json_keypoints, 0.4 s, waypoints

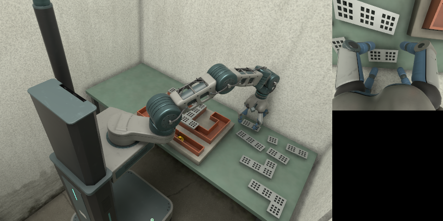R 612 -379 53, -1 1 -100, 66 75 0, 92, tips 0 -56 157, 55 0 158, 0 55 158, -55 0 157. Base. Camera -384 -527 857, 61 43 -66, 62 -78 6
{"arm": {"points": [613.4, -380.5, 173.3, 575.0, -420.9, 53.2, 648.9, -337.0, 53.4], "thumb": [0.0, -55.5, 157.1], "index": [55.3, 0.0, 157.8], "middle": [0.0, 55.3, 157.6], "ring": [-55.3, 0.0, 157.5]}, "base": [0.0, 0.0, 0.000]}

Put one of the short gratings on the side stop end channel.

{"arm": {"points": [616.5, -388.2, 162.0, 576.8, -427.4, 41.8, 655.9, -347.6, 42.1], "thumb": [0.0, -55.8, 157.2], "index": [55.7, 0.0, 157.8], "ring": [-55.7, 0.0, 157.5]}, "base": [0.2, 0.0, 0.000]}
